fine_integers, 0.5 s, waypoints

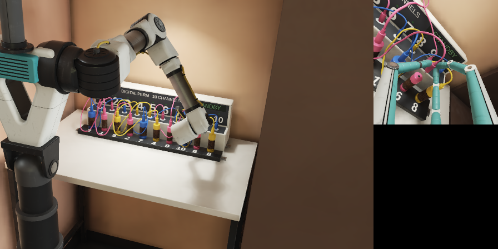R 639 -369 160, 97 -1 -25, 6 -96 27, 5, tips 0 -16 198, 3 3 197, -5 3 198. Base. Camera -886 -646 864, 88 19 -43, 25 -97 8
63907,-36907,16039,23257,3209,18006,479,0,-1604,19768,336,329,19666,-450,340,19829,0,0,0

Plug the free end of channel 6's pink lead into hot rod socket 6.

63954,-36911,14511,23065,3091,18356,1598,0,239,19150,-1515,-968,18732,1954,-1167,18523,2,-3,1
